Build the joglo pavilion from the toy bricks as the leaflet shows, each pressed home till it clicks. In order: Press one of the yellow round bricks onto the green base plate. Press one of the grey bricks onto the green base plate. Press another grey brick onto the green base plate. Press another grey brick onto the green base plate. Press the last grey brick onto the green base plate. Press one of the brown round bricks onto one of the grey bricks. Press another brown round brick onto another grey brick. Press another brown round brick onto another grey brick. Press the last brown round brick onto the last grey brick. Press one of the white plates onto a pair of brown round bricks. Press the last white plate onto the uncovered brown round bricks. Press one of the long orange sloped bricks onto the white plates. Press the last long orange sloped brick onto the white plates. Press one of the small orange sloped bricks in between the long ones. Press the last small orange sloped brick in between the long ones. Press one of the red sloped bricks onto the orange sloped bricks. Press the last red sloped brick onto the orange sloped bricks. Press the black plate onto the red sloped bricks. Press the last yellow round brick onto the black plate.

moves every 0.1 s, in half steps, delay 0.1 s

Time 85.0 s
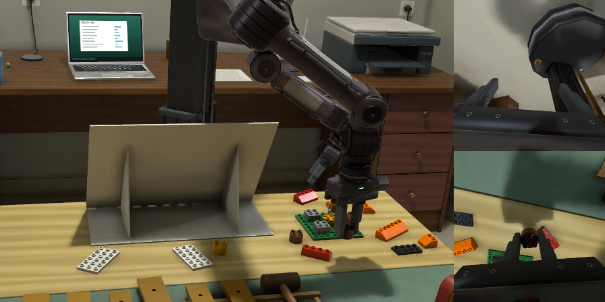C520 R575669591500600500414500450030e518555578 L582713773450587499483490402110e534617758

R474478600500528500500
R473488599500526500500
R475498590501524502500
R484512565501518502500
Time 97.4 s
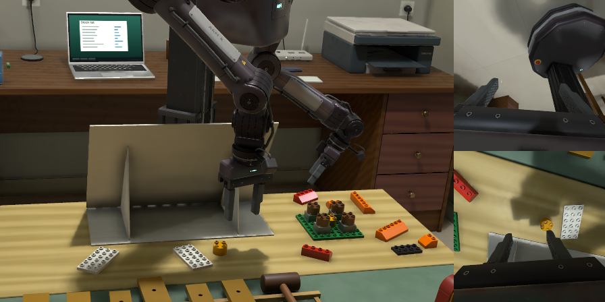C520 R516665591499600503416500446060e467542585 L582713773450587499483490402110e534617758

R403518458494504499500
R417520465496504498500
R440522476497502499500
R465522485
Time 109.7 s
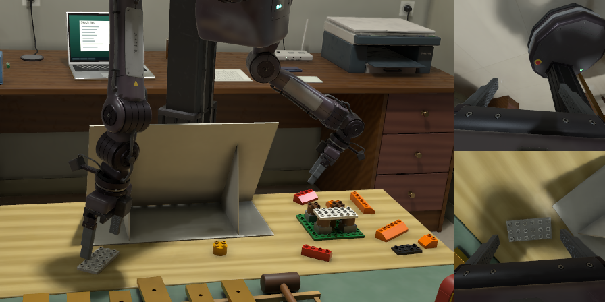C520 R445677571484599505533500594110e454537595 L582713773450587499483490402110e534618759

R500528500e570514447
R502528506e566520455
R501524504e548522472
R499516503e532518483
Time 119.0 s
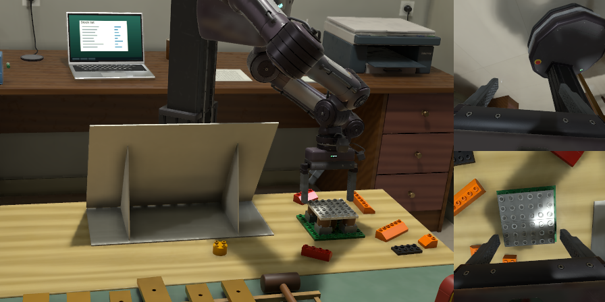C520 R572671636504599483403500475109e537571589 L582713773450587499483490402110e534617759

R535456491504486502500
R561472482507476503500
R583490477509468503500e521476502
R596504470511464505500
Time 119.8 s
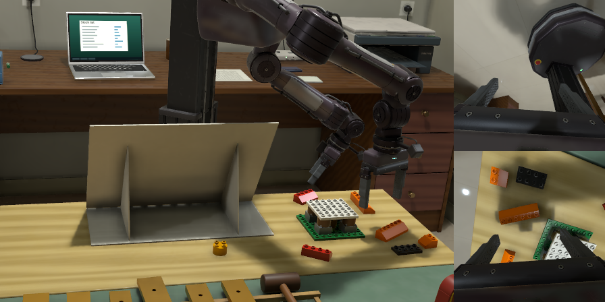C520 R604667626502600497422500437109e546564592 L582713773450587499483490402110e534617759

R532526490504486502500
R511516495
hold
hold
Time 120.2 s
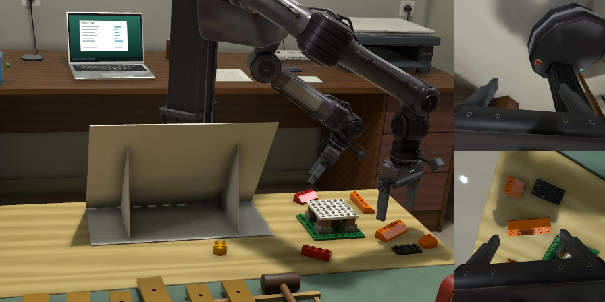C520 R611672624500600500428500431109e553566598 L582713773450587499483490402110e534617759

hold
R498516501
R498534501
R497546502500498500500
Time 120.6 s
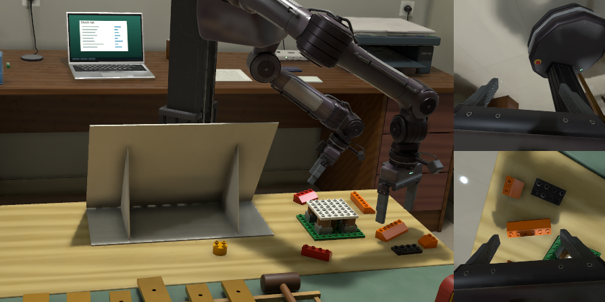C520 R611675625500600500428500431109e553566598 L582713773450587499483490402110e534617759

R497550502
R498540501
R500524500499500498500
R498510501
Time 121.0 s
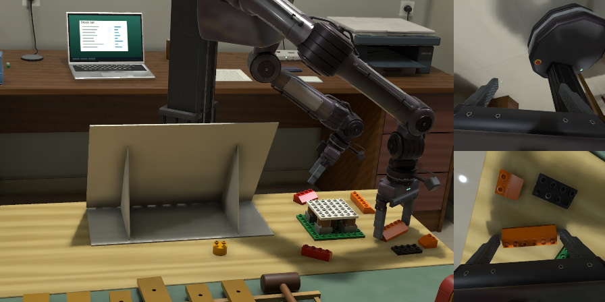C520 R611684625500600500429500430109e554572602 L582713773450587499483490402110e534617759

hold
R497498499
R497498499500500500460
R498498501500500500460
R500498500500500500460
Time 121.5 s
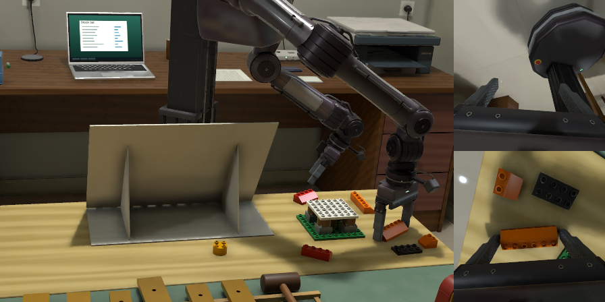C520 R611685625500600500429500430109e554573603 L582713773450587499483490402110e534617759

hold
R497498499500500500460
R497498499500500500490
R498498501500500500490
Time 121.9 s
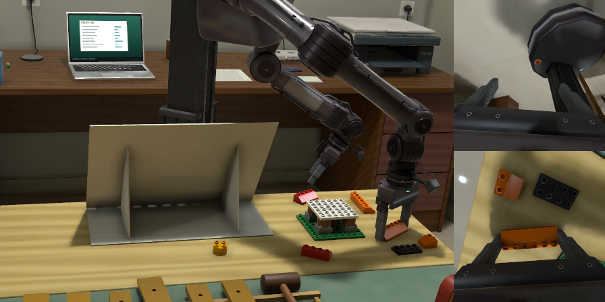C520 R611685625500600500429500430095e554573603 L582713773450587499483490402110e534617759

R498500501500500500490
hold
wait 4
R497482499
R497462499
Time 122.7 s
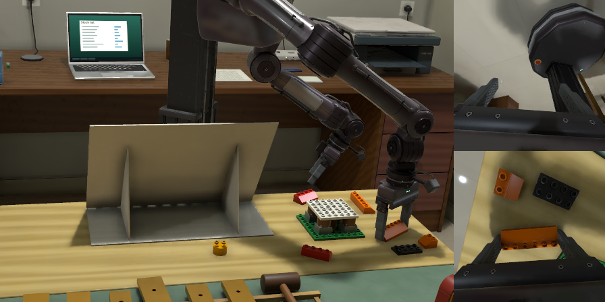C520 R611685625500600500429500430095e554573603 L582713773450587499483490402110e534617759

R496440501500498500500
R491428504500490500500e491458472
R473436507500474500500e487458470
R455454509501458502500e480468470
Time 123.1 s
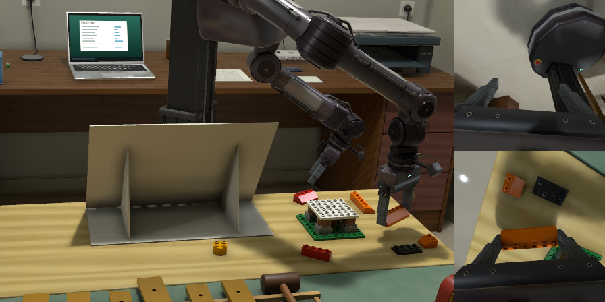C520 R610673625500600499431500428095e552566598 L582713773450587499483490402110e534617759

R445470511501446502500e475472471
R436478513500436500500e474474472
R431482513500432500500e473476475
R433486515501432502500
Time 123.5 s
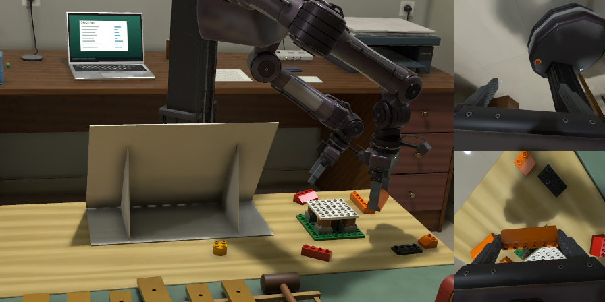C520 R598666627500600500465500406095e546559590 L582713773450587499483490402110e534617759

R437494514499436503500
R445500511498444501500
R460510508500460500500
R475520505501476502500
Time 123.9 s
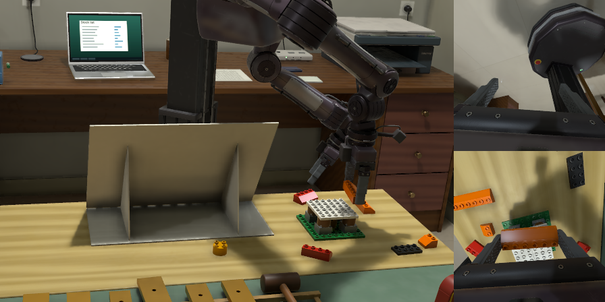C520 R585664630500600499514499401095e541555586 L582713773450587499483490402110e534617759

R487524502501488502500
R496518501
R498508501
R498500501499500498500
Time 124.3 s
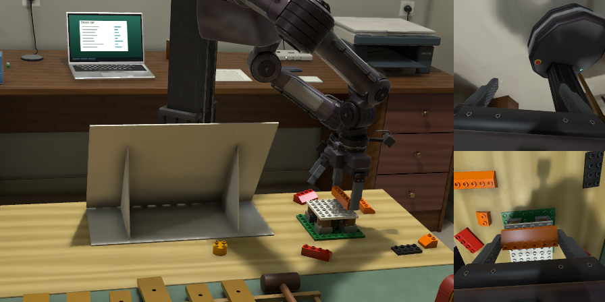C520 R581669631499600500525500403095e540557586 L582713773450587499483490402110e534617759

hold
hold
R499508503
R499514503502500499500
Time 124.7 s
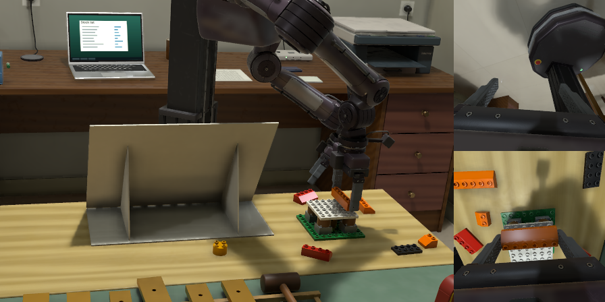C520 R581669631500600499525499403095e540557586 L582713773450587499483490402110e534617759

R498512501
R497506499
R498502501
R498502501
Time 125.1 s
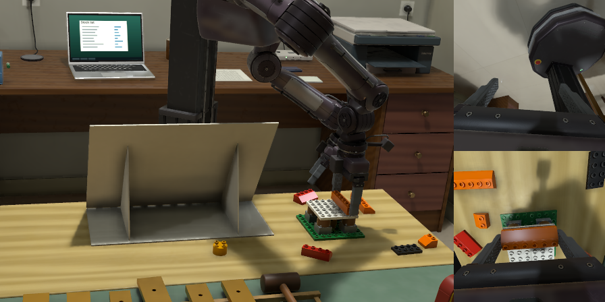C520 R582671631500600500525500403095e540559587 L582713773450587499483490402110e534617759

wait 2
R498508501
R498512501
R498516501
R498522501
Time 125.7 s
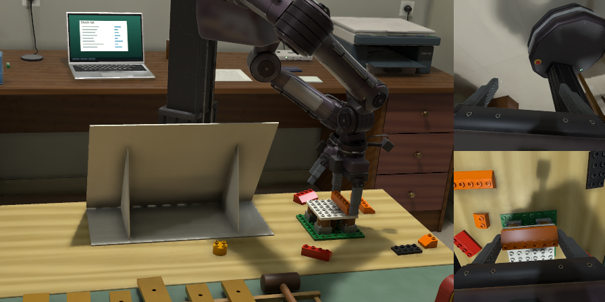C520 R582672631500600500525500403095e541559587 L582713773450587499483490402110e534617759

R498526501
R498530501
hold
hold
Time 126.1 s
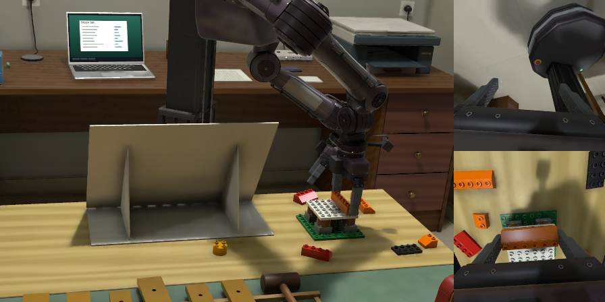C520 R582672631500600500525500403095e541559587 L582713773450587499483489402110e535617759

R498532501
R498534501
hold
R498532501
R498530501
hold
R498528501500500500510
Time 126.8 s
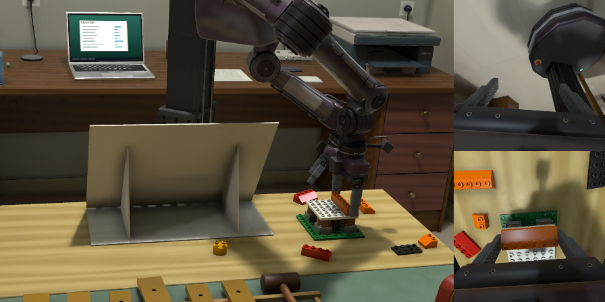C520 R582672631500600499525499403095e541559587 L582713773450587499483489402110e535617759

R498516501500500500505
R498504501500500500514
R498498501
R497488502
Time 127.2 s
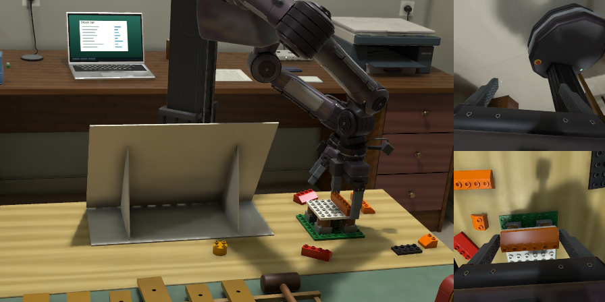C520 R582673631500600500526500403105e541560587 L582713773450587499483490402110e535617759

R494478502
R498464504
R508454512502500499500
R514454524502502496500e511478502
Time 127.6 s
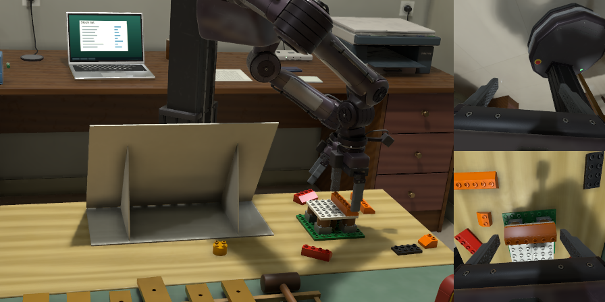C520 R582667632501600500526500403109e540558586 L582713773450587499483490402110e534617759

R526470548501502494500
R539490570500504490500
R547504586503504486500
R552512593504504485500
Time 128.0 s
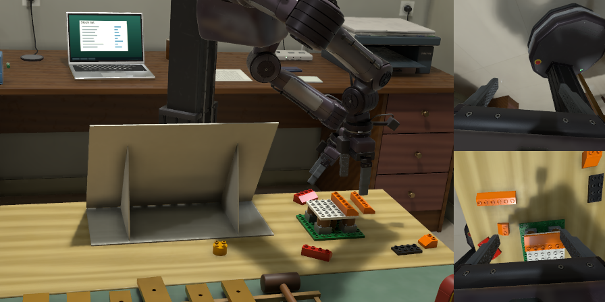C520 R589662644507600501523499403109e546556589 L582713773450587499483490402110e534617759

R547526586504504488500
R540534572502504489500
R526536548502502492500
R511532524501500494500
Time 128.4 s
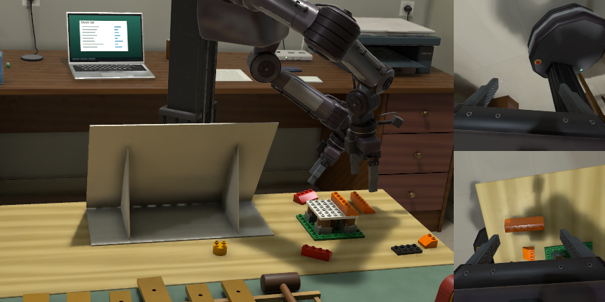C520 R599668661515599503520500402109e556564600 L582713773450587499483490402110e534617759

R503520508
hold
hold
hold
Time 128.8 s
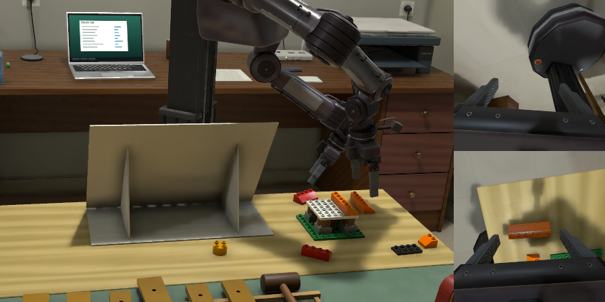C520 R600672663517599503520499402109e558567603 L582713773450587499483490402110e534617759

R498514501
R498532501
R498544501
R498548501502502499500e503520515
